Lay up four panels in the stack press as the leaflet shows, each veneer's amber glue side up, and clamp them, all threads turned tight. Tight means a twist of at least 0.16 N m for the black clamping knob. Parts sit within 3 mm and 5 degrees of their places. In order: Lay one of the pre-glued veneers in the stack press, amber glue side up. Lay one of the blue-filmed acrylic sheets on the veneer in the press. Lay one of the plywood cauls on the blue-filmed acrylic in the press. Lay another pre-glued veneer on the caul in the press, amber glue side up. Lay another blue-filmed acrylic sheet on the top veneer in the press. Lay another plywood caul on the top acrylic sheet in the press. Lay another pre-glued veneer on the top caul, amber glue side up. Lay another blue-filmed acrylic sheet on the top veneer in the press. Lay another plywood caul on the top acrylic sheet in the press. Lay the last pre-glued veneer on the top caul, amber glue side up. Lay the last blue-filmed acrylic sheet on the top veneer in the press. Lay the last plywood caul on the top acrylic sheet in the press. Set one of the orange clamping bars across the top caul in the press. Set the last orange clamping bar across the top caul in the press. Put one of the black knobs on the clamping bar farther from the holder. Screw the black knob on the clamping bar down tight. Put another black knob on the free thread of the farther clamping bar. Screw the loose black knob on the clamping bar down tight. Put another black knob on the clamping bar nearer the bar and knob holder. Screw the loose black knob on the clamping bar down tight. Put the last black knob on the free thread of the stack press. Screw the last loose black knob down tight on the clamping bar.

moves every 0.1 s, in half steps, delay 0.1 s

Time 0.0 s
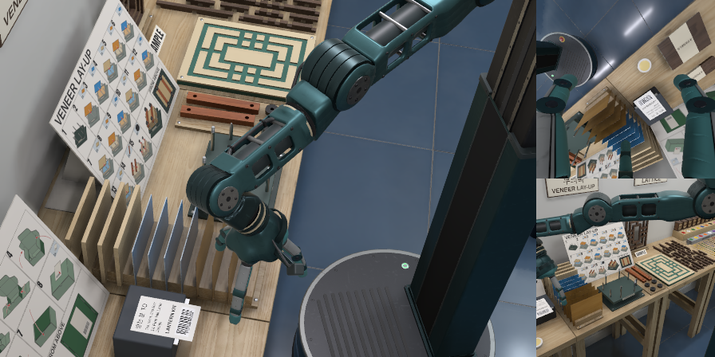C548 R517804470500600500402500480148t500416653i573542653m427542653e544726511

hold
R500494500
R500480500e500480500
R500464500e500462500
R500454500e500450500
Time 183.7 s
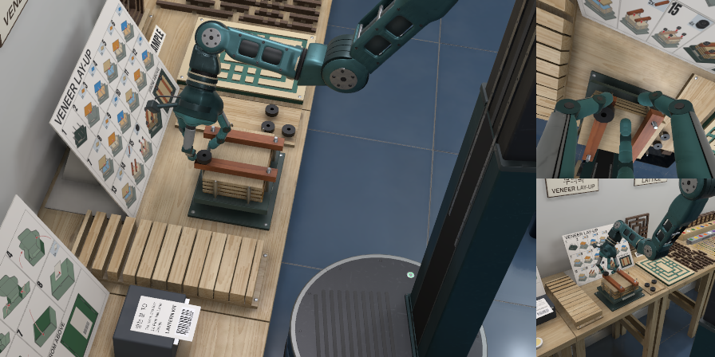C548 R488836573500600500531500595043t500471652i526515652m474515652e560778578

R533500463502432500500t500503500i498499500m502499500
R528500481500448500500t500505500i496498500m501500500
R512500494498480500500
R502498502498496500500t500505500i496498500
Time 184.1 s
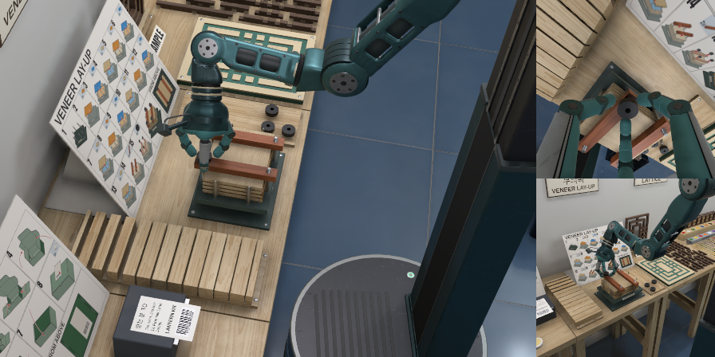C548 R493836566499600501497499600038t500475652i523514652m475515652e558778575

Rt500505500i496498500
Rt500505500i496498500
Rt500505500i501500500
Rt500502499i497498499m503498499
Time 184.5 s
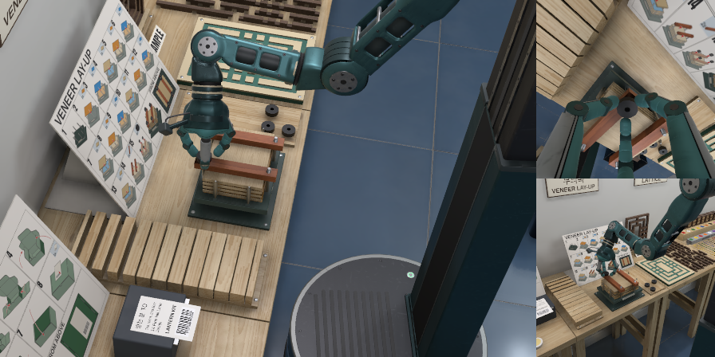C548 R493836567499600500497500600032t500480653i521512653m475515652e558778575

Rt500504498i492495497m507496498
Ri491495496m508496497
Rt500504498
Rt500506498i491495497m504498499
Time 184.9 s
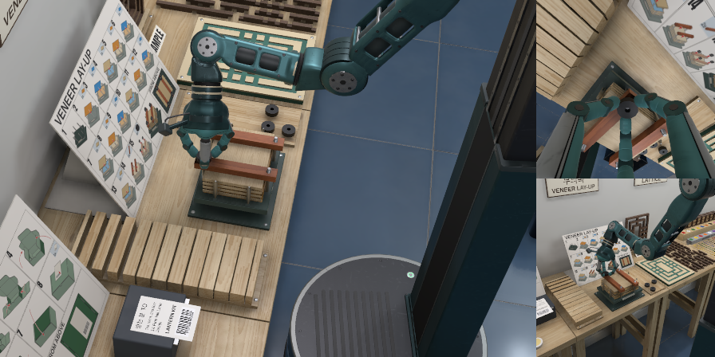C548 R493836566499600500497500600027t500481652i520512652m480511651e558778575

Rt500507497i490494496m505497498
Rt500508497i488493495m507496498
Rt500508496i487493494m507496497
R502500500500504500500
R500500500500524500500
R500500500500546500500
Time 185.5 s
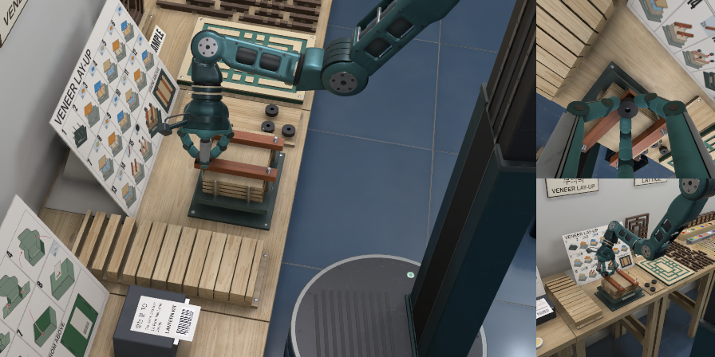C548 R493836566499600500500500600025t500482652i520511652m481511651e558778575

R500500502500564500500
R500500502502576500500t500509496i486492493m508496496
R500500502502588500500t500511495i484491492m510495496
R500500502500594500500t500512495i482490491m511494495
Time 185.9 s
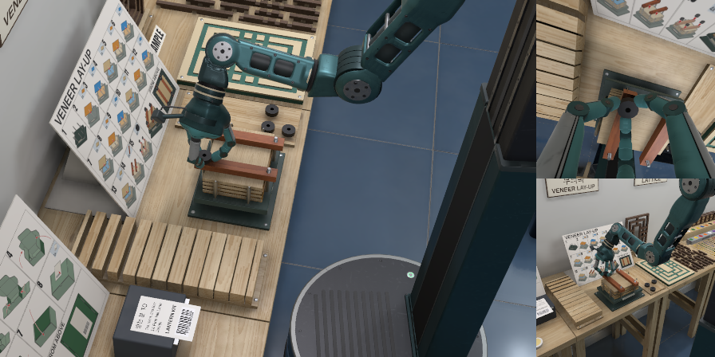C548 R492836566500600501546499589025t500482652i520511652m481511650e565781574

R502500502500592500500
R504500500500586500500i485491492m513493494
R504500498500574502500
R504500496500562502500i486492493m516492493
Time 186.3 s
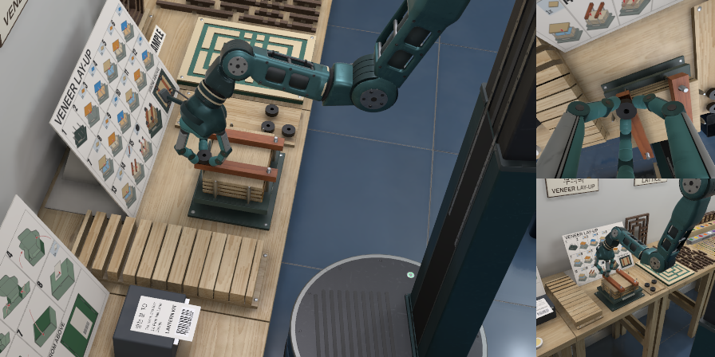C548 R492836567500600501589500545026t500482652i518511652m479512651e573784571

R502500498500538500500i484491492
Rt500508496i487493494m509495496
R504500502t500503499i495497498m502499499
Rt500499500i499500500m498501500
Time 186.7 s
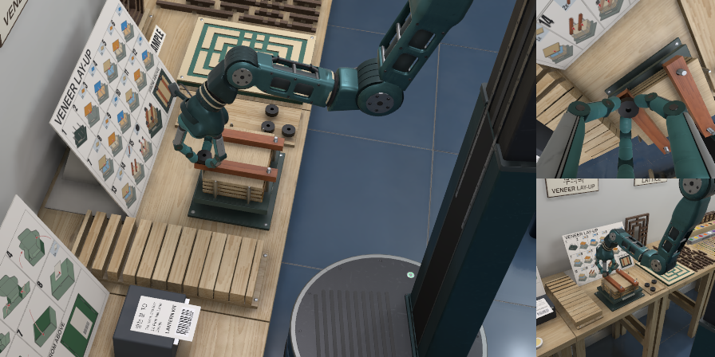C548 R492836567500600500597500524025t500483652i520512652m482511651e575785570

Rt500499500i500500499m498501500
Rt500498499i501500499m498501500
Rt500498499i501501499m497502500
Rt500494500i504502500m495503501
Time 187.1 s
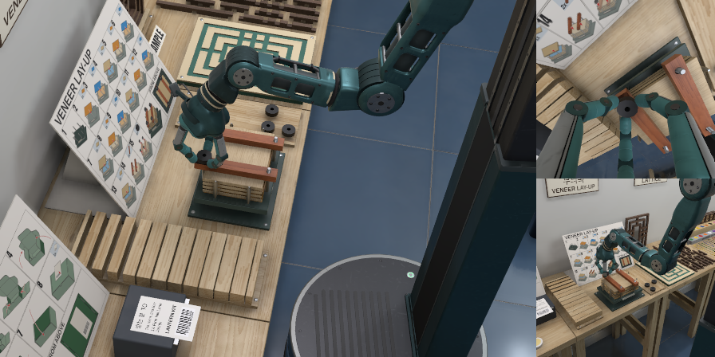C548 R492836567500600500597500524030t500479652i522512652m479512651e575785570

R500498502t500492500
Ri502501500m498501501
Rt500497500m500500501
R500492500
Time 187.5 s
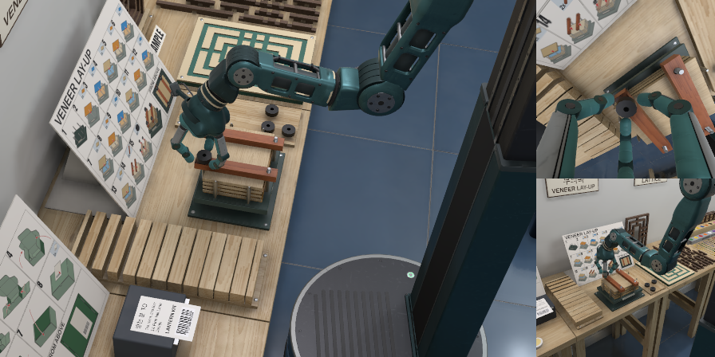C548 R492836567500600500597500524041t500471652i525514652m475514652e575785570

R502482504i499500500
R510470520496500500500i501500500m499500500
R521464538492500500500
R539468563488496498500
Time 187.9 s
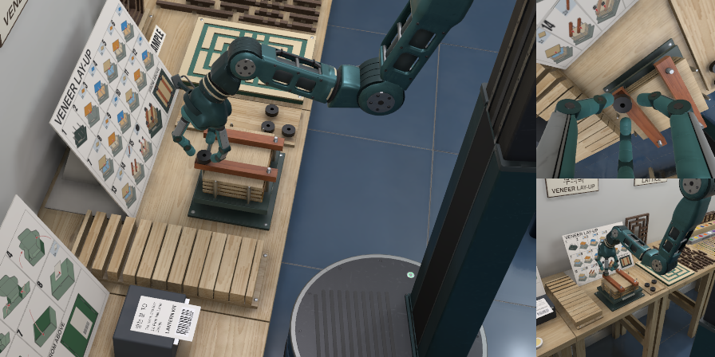C548 R494831570500600499597501524041t500471652i524514652m475514652e576785571

R556478583486492496500
R570498595486488496500
R580518597490484498500
R586536592494480500500
